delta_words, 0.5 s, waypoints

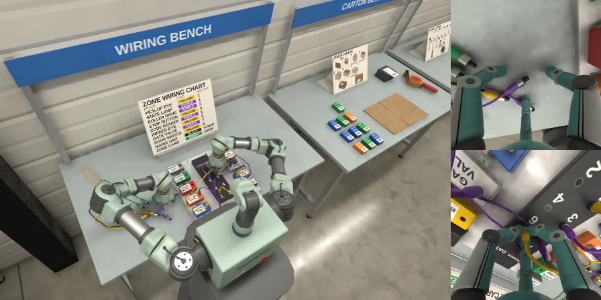R 63 1262 881, 0 100 1, -66 0 -75, 8, tips 0 -12 146, 9 5 146, -12 6 146. L -186 1314 691, -1 100 0, 73 1 68, 73, tips 0 45 147, 39 -22 146, -39 -22 146. Base. Camera 1332, 7 77 63, 100 -9 0

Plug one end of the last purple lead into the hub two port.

R right 1 down 9 tipaway 0 close 8t500516491i479487485m520488487 L left 5 away 3 tipaway 0 open 1t500499500i499500500m501500500 B500500500
